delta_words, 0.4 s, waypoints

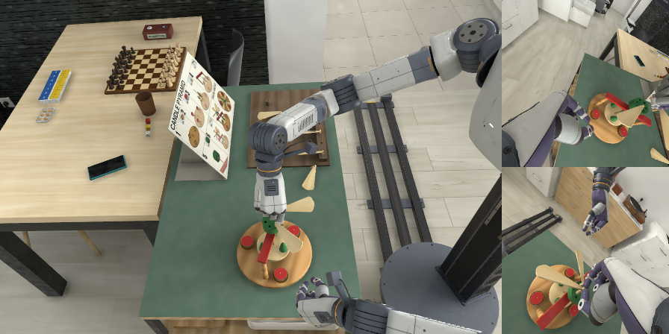R -6 856 559, -4 98 19, 4 19 -98, 0, tips 17 38 106, 19 54 108, 7 44 65, -10 42 57, -22 41 52. L 64 891 374, 0 57 82, 87 -41 28, 0, tips 15 -37 124, 16 -57 126, 6 -44 74, -10 -40 66, -22 -39 59. Base. Camera 1084, -7 77 64, 100 9 0

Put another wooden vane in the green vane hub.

R down 15 near 2 tipaway 0t502503498i500496498m500500500r500500500l501499501 L away 1t500500500i500500500m500500500r500500500l500500500 B500500500
